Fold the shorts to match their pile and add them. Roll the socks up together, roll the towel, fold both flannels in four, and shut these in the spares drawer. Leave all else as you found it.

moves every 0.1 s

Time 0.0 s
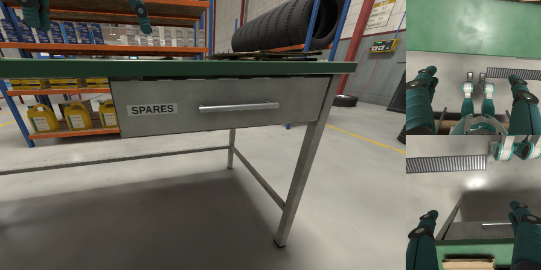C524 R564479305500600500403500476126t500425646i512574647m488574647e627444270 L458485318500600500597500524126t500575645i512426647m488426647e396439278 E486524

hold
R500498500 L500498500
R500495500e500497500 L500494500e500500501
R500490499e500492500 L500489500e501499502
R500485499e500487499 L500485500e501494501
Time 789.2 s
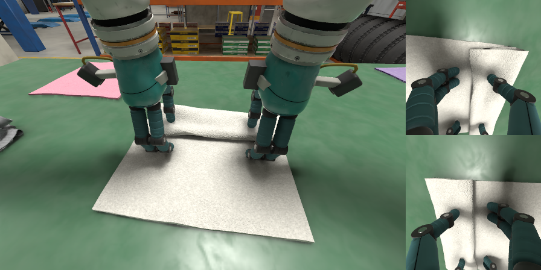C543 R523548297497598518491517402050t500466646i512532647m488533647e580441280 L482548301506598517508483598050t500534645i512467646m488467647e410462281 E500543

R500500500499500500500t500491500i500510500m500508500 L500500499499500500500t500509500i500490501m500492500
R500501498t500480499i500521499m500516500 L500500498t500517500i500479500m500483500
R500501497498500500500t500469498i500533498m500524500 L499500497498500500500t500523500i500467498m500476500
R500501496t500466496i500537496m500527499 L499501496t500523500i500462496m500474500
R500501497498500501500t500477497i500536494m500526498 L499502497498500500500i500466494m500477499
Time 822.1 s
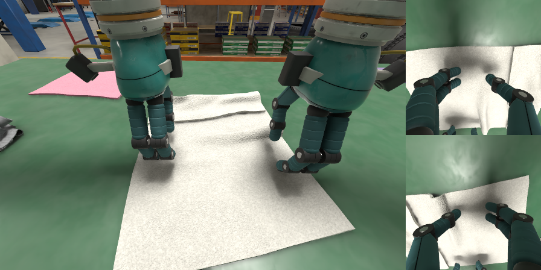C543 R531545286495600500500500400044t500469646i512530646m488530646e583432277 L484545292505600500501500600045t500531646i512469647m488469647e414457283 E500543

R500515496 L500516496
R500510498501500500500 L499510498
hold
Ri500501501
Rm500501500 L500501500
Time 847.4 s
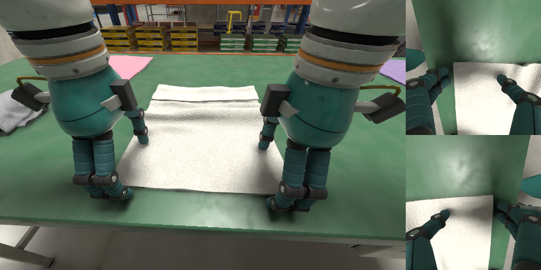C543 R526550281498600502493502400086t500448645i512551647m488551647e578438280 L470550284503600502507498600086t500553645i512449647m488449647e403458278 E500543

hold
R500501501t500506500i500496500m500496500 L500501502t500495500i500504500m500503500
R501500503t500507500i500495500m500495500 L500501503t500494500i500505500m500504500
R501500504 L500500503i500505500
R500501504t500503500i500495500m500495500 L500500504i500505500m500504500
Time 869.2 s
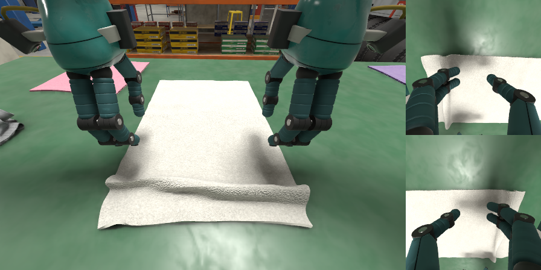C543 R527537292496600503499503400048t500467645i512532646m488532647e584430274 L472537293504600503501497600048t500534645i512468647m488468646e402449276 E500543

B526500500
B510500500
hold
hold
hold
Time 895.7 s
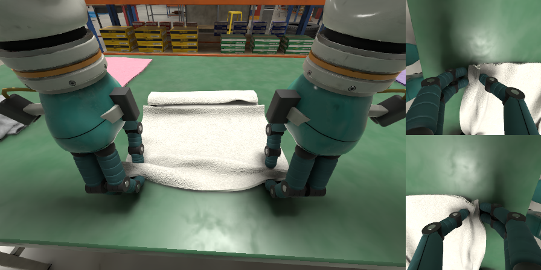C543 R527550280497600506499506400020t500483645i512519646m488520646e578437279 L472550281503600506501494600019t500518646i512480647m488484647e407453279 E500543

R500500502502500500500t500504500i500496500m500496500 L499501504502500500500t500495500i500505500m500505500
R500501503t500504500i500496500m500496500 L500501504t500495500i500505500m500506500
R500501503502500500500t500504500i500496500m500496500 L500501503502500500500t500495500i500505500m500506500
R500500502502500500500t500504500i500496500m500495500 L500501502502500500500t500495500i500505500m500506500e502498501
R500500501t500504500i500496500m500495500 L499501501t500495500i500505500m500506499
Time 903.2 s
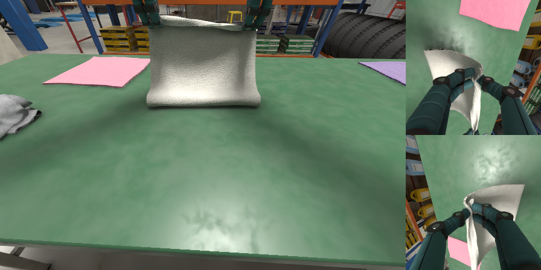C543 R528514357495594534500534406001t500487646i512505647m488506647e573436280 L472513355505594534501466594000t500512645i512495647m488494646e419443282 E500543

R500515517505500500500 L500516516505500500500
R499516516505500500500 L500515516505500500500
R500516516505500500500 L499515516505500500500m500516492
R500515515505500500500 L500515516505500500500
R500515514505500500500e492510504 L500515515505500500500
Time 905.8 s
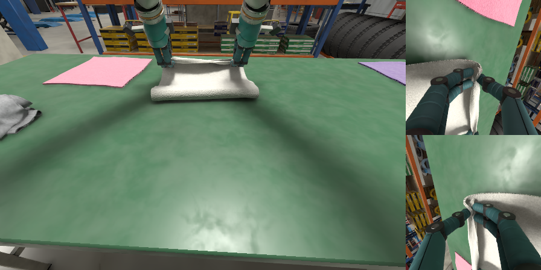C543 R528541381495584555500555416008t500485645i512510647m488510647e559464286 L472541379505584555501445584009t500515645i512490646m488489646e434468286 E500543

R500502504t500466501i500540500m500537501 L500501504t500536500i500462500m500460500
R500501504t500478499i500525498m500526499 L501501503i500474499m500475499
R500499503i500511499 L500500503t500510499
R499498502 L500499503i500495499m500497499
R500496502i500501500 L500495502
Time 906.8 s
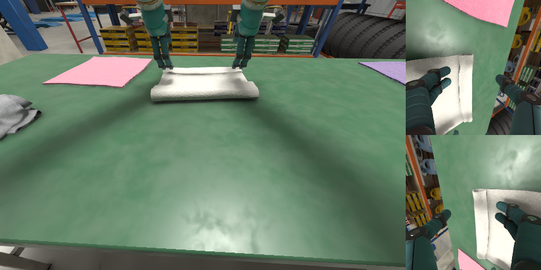C543 R528535379496585552499552415082t500450645i512549647m488549647e561458286 L472534378505585553500447585082t500550646i512451646m488451646e432463286 E500543

R500488473490500499500 L500489476489500501500
R499492472489500500500 L501493475489500500500
R500497472488500500500 L501497475488499500500
R500498472487500499500 L501499474487500501500
R500500472487500499500 L501500473487500501500
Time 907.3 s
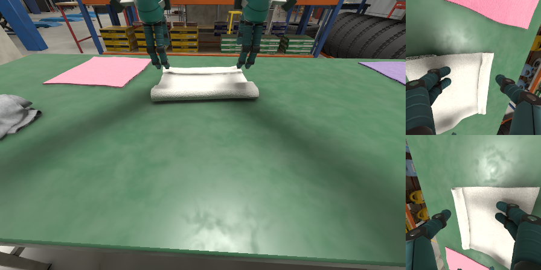C543 R528531363497594533499533406082t500450645i512549647m488549647e566450285 L473531364504594533501467594082t500550646i512451646m488451646e428458286 E500543

R499502471487500500500 L501501472487500500500
R499503471487501500500 L501503471487500500500
R499504471487500499500 L500505470487500500500
R499507471487500499500 L500507469487500500500
R500508472488500500500 L501508471488500501500e497500499
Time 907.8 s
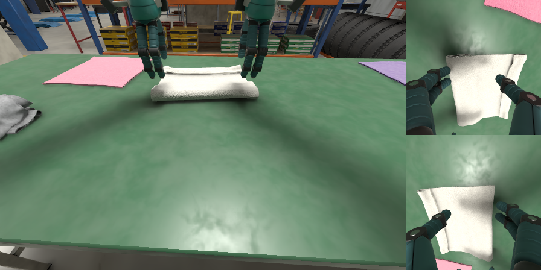C543 R527533347497599510499510400082t500450645i512549647m488549647e569449284 L473533347504599509501491600082t500550646i512451646m488451646e425457285 E500543

R500506483493500500500 L501505482493500501500e500498500
R500502495497500500500
R500500499
hold
hold
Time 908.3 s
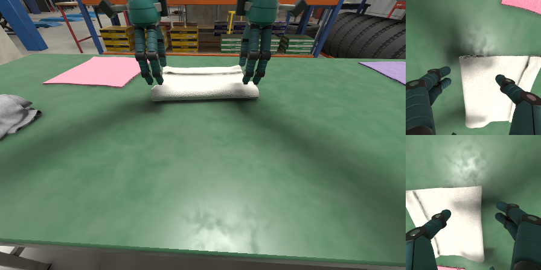C543 R527534342497600503499503400082t500450645i512549647m488549647e569449284 L473535342503600503501497600082t500550646i512451646m488451646e425457285 E500543

hold
hold
R500500501
hold
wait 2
R499504503t500503500i500499500m500499500 L502504500500499500500t500498500i500502500m500503500
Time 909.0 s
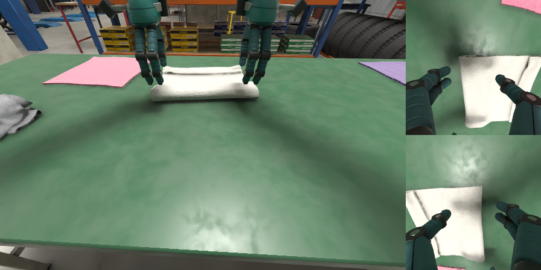C543 R527534342497600503499503400082t500450645i512549647m488549647e569449284 L473535342503600503501497600082t500550646i512451646m488451646e425457285 E500543

R497507506500499500500t500507500i500496500m500496500 L504507501500498500500t500494500i500505500m500505500
R495510507500498500500t500503500i500499500m500499500 L504510501499498500500t500498500i500502500m500502500
R495510508500497500500t500504500i500497500m500497500 L504510501500498500500t500501500i500500501
R497512506500497500500t500497500i500501500m500501500 L503511501500498500500t500502500i500498500
R498512503500498500500 L502512501500498500500i500499500m500499500
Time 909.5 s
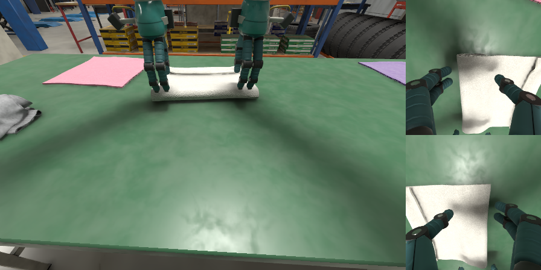C543 R525540346497600502504502400076t500454645i512547647m488546647e564456286 L475540343503600503497497600078t500548646i512453647m488453646e428460286 E500543

R499513501i500501500 L501513500
R500514501 L500514500500499500500
R500513500 L500514500
R500513500 L500513500
R500512500 L500512500
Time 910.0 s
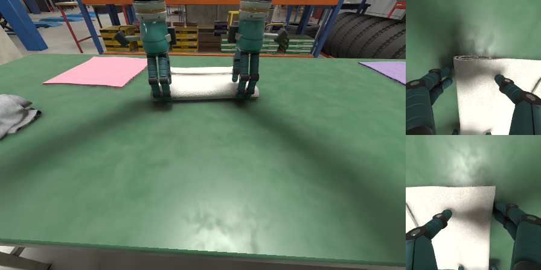C543 R525548346497600502504502400079t500452645i512547647m488547647e562461286 L475548343503600503496498600078t500548646i512453647m488453646e430465286 E500543

R500510500 L500511500
R500506500 L500506500
hold
hold
hold
Lt500501500
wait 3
R499500500499500500500t500505500i500495500m500495500 L500501500499500499500t500495500i500505500m500506500
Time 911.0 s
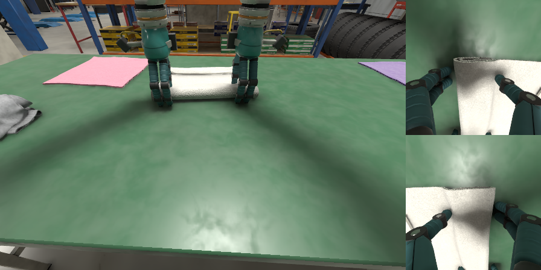C543 R525550346497600502504502400079t500451645i512547647m488547647e562463286 L475550343502600503496498600078t500549646i512453646m488453646e430466286 E500543

R499500500498500500500 L500500500498500499500
R500499500497500500500t500505500 L500500500497500500500i500505500
Ri500495500m500495500 L500499499497500500500t500496500i500505500m500505500
R501499499498500500500t500505500i500495500m500495500 Lt500496500i500505500m500505500
Ri500495500m500495500 Lt500495500i500505500m500505500
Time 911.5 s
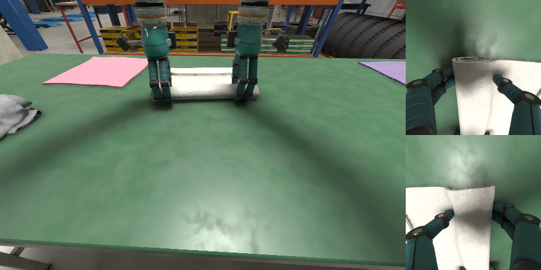C543 R525549346497600498504498400067t500456645i512541647m488541647e560464286 L475549343503600499496501600067t500544645i512460646m488460646e432467286 E500543

Rt500505500i500495500m500495500 L500501499t500495500i500505500m500505500
Rt500505500i500495500m500495500 L500501499499500500500t500495500i500505500m500505500
R500501499t500505500i500495500m500495500 Lt500495500i500505500m500505500
Rt500505500i500495500m500495500 Lt500495500i500505500m500505500
R500500499t500505500i500495500m500495500 L500501499t500495500i500505500m500505500
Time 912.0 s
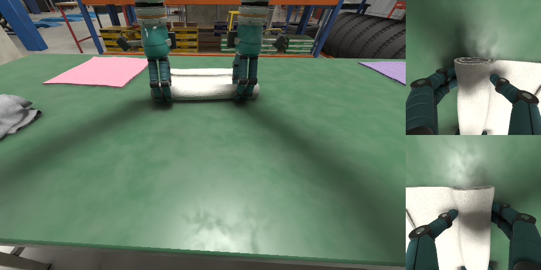C543 R525549346497600498504498400054t500463645i512534647m488534647e560465286 L475549343503600498496502600055t500539645i512466646m488467646e432467286 E500543

Rt500505500i500495500m500495500 Lt500495500i500505500m500505500
Rt500505500i500495500m500494500 L500501499t500495500i500505500m500505500
Rt500505500i500495500m500494500 L500501499499500500500t500495500i500505500m500505500
R500500500499500500500t500505500i500495500m500494500 L500501499t500495500i500505500m500505500
R500500499t500505500i500495500m500494500 L500501499t500495500i500505500m500505500
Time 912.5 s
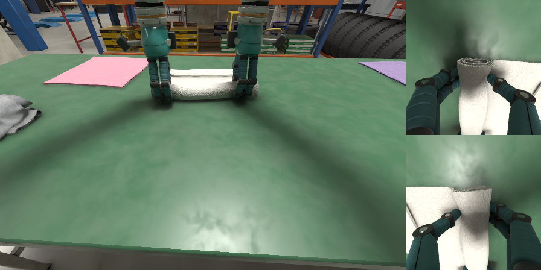C543 R525549345497600497504497400041t500469646i512528647m488526647e560464286 L475549342503600498496502600043t500533645i512473646m488474646e432467286 E500543

Rt500505500i500495500m500494500 L500501499499500500500t500495500i500505500m500505500
Rt500505500i500495500m500494500 Lt500495500i500505500m500505500
R500500500499500500500t500505500i500495500m500494500 L500501500499500500500t500495500i500505500m500505500
Rt500505500i500494500m500494500 Lt500495500i500505500m500505500
Rt500506500i500494500m500494500 L500501499499500500500t500495500i500505500m500505500
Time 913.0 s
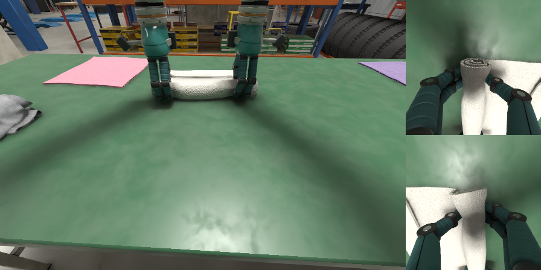C543 R525549345497600496504496400029t500474646i512521647m488519647e560465286 L475549342503600497496503600030t500527645i512479646m488480647e432468286 E500543

R500500500499500500500t500506500i500494500m500493500 Lt500495500i500505500m500505500
R500500500500500500500t500506499i500494499m500493499 Lt500495500i500505500m500505500
R500500500501500500500t500507499i500494499m500492499 L500501500500500500500t500495500i500505500m500505500
Ri500494500m500492499 Lt500495500i500505500m500506500
Rt500504499m500492499 Lt500494500i500506500m500506500
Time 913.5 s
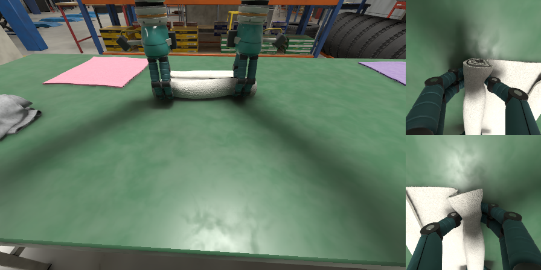C543 R525549345497600497504497400018t500479646i512515647m488513648e560464286 L475549342503600497496503600021t500523646i512485647m488485647e432467286 E500543

Rt500501500i500494500m500492499 Lt500499500i500506500m500506500
Rt500501499i500493499m500491498 Li500507499m500507499
Ri500492499m500496498 Li500507499m500508499
Ri500492499 L499501500t500499499i500508499m500508499
Rt500503499i500493499 Lm500508499
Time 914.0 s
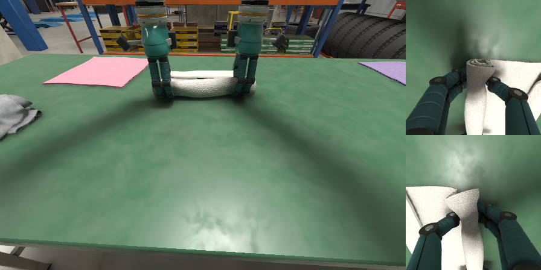C543 R525549345497600497504497400017t500476646i512509648m488510648e560464286 L475549342503600497496503600017t500525646i512490648m488491648e432467286 E500543

Ri500492499 Li500507499m500508499
Rt500503499i500492499m500498499 Li500508499m500508499
Rt500509497i500493496m500493497 Lt500498499m500504498
Rt500518494i500487493m500486495 Lt500493498i500506497m500507496
Rt500527489i500481489m500480491 Lt500483495i500512494m500514493
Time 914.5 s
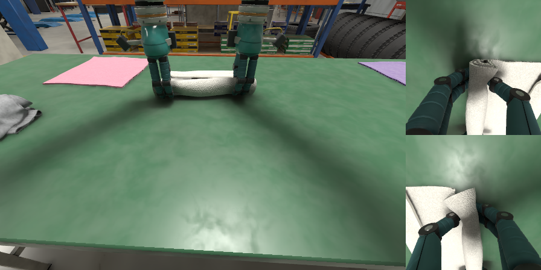C543 R525549345497600497504497400013t500477646i512505647m488509647e560464286 L475549342503600497496503600015t500527646i512494648m488495648e432467286 E500543

Rt500526489 Lt500474490i500518490m500519490
Lt500473489i500518490m500520490
hold
hold
hold
R500495499501500500500 L500495499501500500500
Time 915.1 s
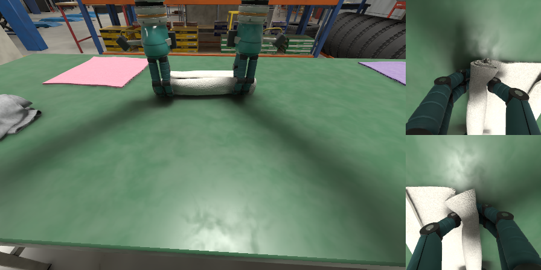C543 R525549345497600497504497400010t500479645i512505647m488507646e560464286 L475549342503600497496503600008t500524645i512498646m488498646e432467286 E500543

R501488498 L500488499
R501484497501500500500 L499484499502500500500
R500485496501500500500 L500483498
R501484496502500500500 L500483497501500500500
R501483495e507480498 L500482497
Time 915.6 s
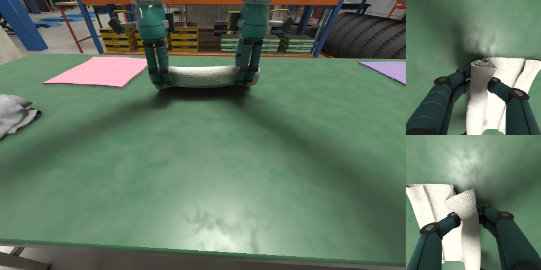C543 R525540343497600500504500400010t500479645i512505647m488507646e565456285 L475540341503600500495500600008t500523645i512498645m488498646e428461286 E500543

R501481495 L499482497
R501480494 L499481495500501500500
R501481492500501499500 L500480494
R501480492 L500479494
R501479491 L499479492
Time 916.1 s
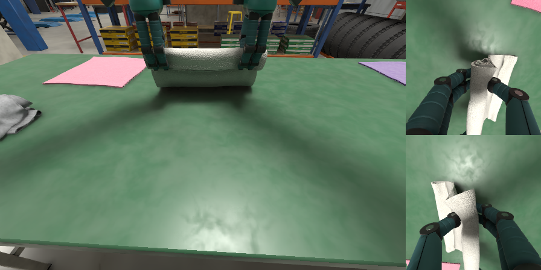C543 R525529339497600500503501400010t500479645i512505647m488507646e568446284 L475529338503600500496500600008t500524645i512498645m488498646e424454285 E500543

R500479490 L499479491500501500500
R500479489499501500500 L499479490
R501479489 L499479489
R501480488 L499480489
R501481488500501500500 L500481489500501500500
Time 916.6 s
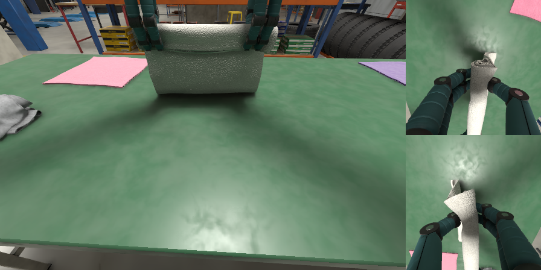C543 R525517333497600500502500400010t500479645i512505647m488507646e573437281 L475517332503600500497500600008t500524645i512498645m488498646e419446283 E500543

R501482487 L499482488
R501482487 L499483487
R501484486 L499484487
R501486485500501500500 L499485487499501500500
R501486485 L499486486e495487495
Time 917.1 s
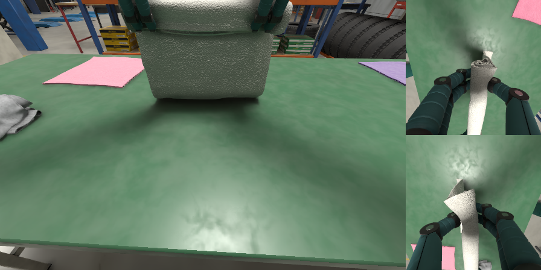C543 R525508325497600501501501400010t500479645i512505647m488507646e578429276 L475508324504600500499500600008t500524645i512498645m488498646e415440280 E500543

R501487484 L500488485500501501500
R501488483 L499488484
R501489483499501500500 L499489483
R501490483 L499490484
R501491483 L499491484499501500500
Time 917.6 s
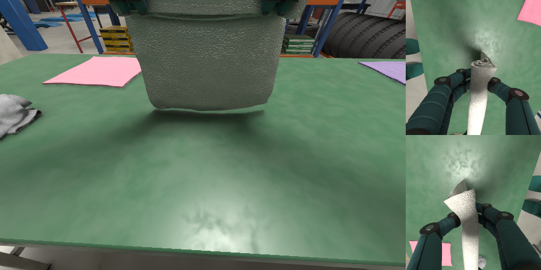C543 R525502315497600500500500400010t500479645i512505647m488507646e582423272 L475502315503600500500500600008t500524645i512498645m488498646e411433276 E500543

R501492484 L499492484
R501493484500501500500e504489492 L499492484
R501493485 L499493485
R501494486 L499495487
R501497492 L500498493
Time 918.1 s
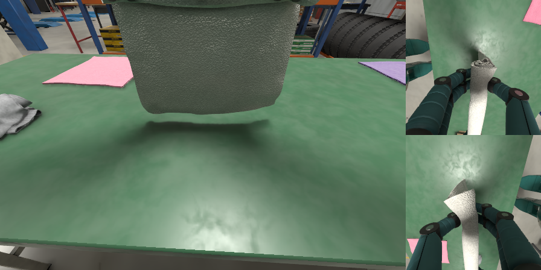C543 R525498307496600501500501400010t500479645i512505647m488507646e585418268 L475498307503600500500500600008t500523645i512498645m488498646e408430274 E500543

hold
L499500500
hold
hold
hold
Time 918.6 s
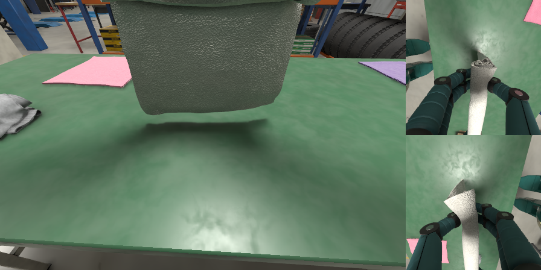C543 R525498307496600500500500400010t500479645i512505647m488507646e586417268 L475498307503600500500500600008t500523645i512498645m488498646e407430273 E500543

R501501500
hold
hold
hold
hold
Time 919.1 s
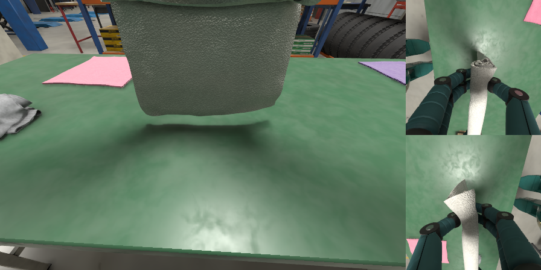C543 R525498307496600500500500400010t500479645i512505647m488507646e586417268 L475498307503600500500500600008t500523645i512498645m488498646e407430273 E500543

hold
hold
hold
hold
hold
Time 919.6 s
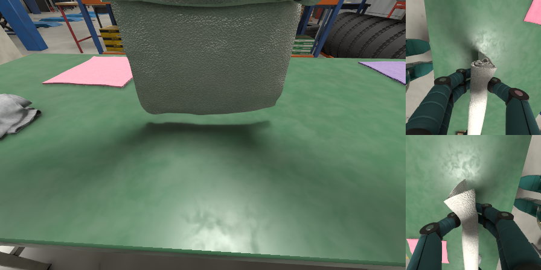C543 R525498307496600500500500400010t500479645i512505647m488507646e586417268 L475498307503600500500500600008t500523645i512498645m488498646e407430273 E500543

hold
L499501501
hold
hold
hold
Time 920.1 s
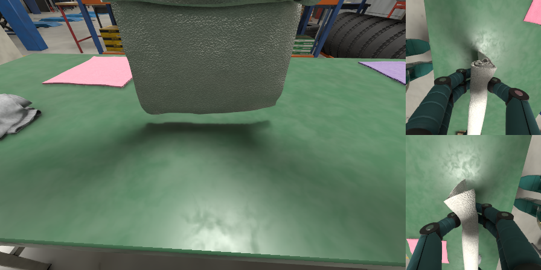C543 R525498307496600500500500400010t500479645i512505647m488507646e586417268 L475498307503600500500500600008t500523645i512498645m488498646e408430273 E500543

hold
hold
hold
hold
hold
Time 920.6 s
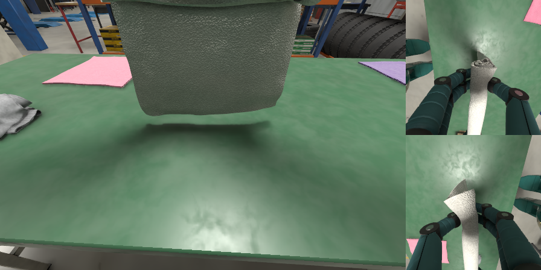C543 R525498307496600500500500400010t500479645i512505647m488507646e586417268 L475498307503600500500500600008t500523645i512498645m488498646e408430273 E500543

hold
hold
hold
hold
hold
R501501493 L499502492
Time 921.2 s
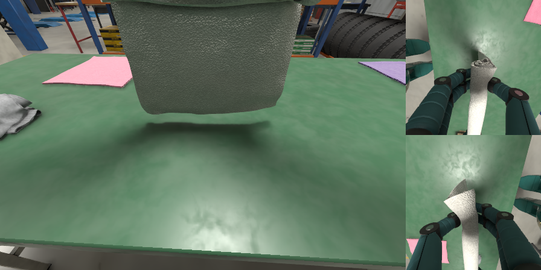C543 R525498307496600500500500400010t500479645i512505647m488507646e586417268 L475498307503600500500500600008t500523645i512498645m488498646e408430273 E500543

R501503485 L499503485
R501504483 L499503483
R501505485 L500505485
R501506489 L500507489
R501508494 L499508494
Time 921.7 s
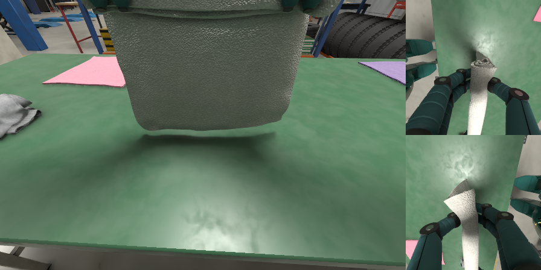C543 R525500299496600501500501400010t500479645i512505647m488507646e588416266 L475501299503600500500500600008t500523645i512498645m488498646e405429272 E500543

R501510498 L499510499
R501512502 L499512502
R501514507 L499514507
R501514511 L499514511
R501513513 L499513512501501500500
